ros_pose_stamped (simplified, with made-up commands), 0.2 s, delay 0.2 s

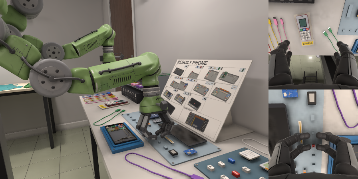R 470 -189 14, 0 -17 -99, -100 -1 0, 13, tips 18 -15 131, 18 14 131, -18 14 130, -18 -14 131. L 432 289 173, 0 0 -100, 0 -100 0, 126, tips 18 74 147, 18 -74 147, -18 -74 147, -18 74 147. Base. Camera 207 -693 303, 34 92 -19, 93 -36 -5
right_pose: {position: {x: 0.4701, y: -0.1889, z: 0.0142}, orientation: {x: 0.708, y: -0.701, z: 0.061, w: 0.061}}
right_gripper: {position: 0.0128}
right_thumb: {thumb_x: 0.0184, thumb_y: -0.0146, thumb_z: 0.1308}
right_index: {index_x: 0.0184, index_y: 0.0142, index_z: 0.1306}
right_middle: {middle_x: -0.0184, middle_y: 0.0142, middle_z: 0.1302}
right_ring: {ring_x: -0.0184, ring_y: -0.0143, ring_z: 0.1305}
left_pose: {position: {x: 0.4318, y: 0.2894, z: 0.1729}, orientation: {x: -1.000, y: 0.000, z: 0.000, w: 0.000}}
left_gripper: {position: 0.1261}
left_thumb: {thumb_x: 0.0184, thumb_y: 0.0740, thumb_z: 0.1466}
left_index: {index_x: 0.0184, index_y: -0.0741, index_z: 0.1465}
left_middle: {middle_x: -0.0184, middle_y: -0.0741, middle_z: 0.1465}
left_ring: {ring_x: -0.0184, ring_y: 0.0741, ring_z: 0.1465}
base: {forward: 0.0000, left: 0.0000, turn_left: 0.000}

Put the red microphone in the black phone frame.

right_pose: {position: {x: 0.4701, y: -0.1889, z: 0.0138}, orientation: {x: 0.708, y: -0.701, z: 0.061, w: 0.061}}
right_gripper: {position: 0.0002}
right_thumb: {thumb_x: 0.0184, thumb_y: -0.0086, thumb_z: 0.1308}
right_index: {index_x: 0.0184, index_y: 0.0072, index_z: 0.1307}
right_middle: {middle_x: -0.0184, middle_y: 0.0078, middle_z: 0.1302}
right_ring: {ring_x: -0.0184, ring_y: -0.0073, ring_z: 0.1306}
left_pose: {position: {x: 0.4319, y: 0.2895, z: 0.1727}, orientation: {x: -1.000, y: 0.000, z: 0.000, w: 0.000}}
base: {forward: 0.0001, left: 0.0000, turn_left: 0.000}
